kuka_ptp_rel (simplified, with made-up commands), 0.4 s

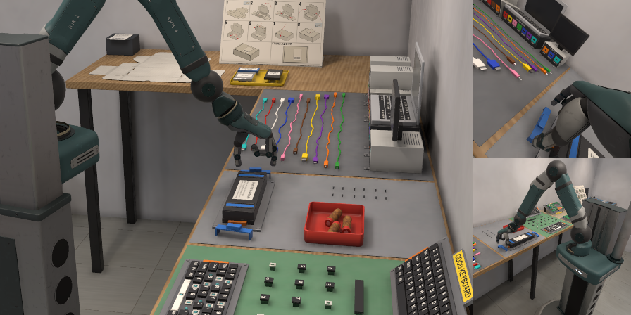R joints 59 26 127 -11 12, 332 -418 46, 12 4 -99, 36 -93 1, 47, tips 15 4 125, 15 90 126, 6 43 74. Torso joints 625. Base. Camera -1256 -999 681, 87 35 -35, 37 -93 0

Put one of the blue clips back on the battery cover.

PTP_REL {A1 -0.17, A2 0.39, A3 0.13, A4 -0.51, A5 0.13}
GRIP(56.5)
